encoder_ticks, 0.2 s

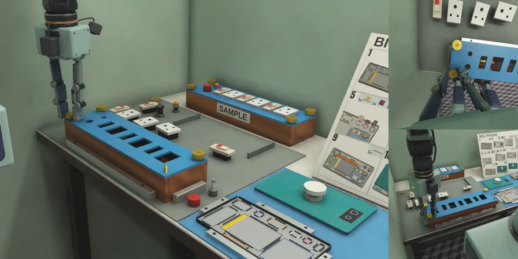R joints -70 35 -42 130 48 31 149, 333 202 879, 0 0 -100, 38 -93 0, 30. Torso joints 391. Base. Camera -69 -619 1200, 64 67 -38, 73 -68 2
1249,2450,1574,3524,2591,2403,3740,30,391,0,0,2048

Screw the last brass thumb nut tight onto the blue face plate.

1234,2432,1550,3518,2556,2424,3746,30,391,0,0,2048
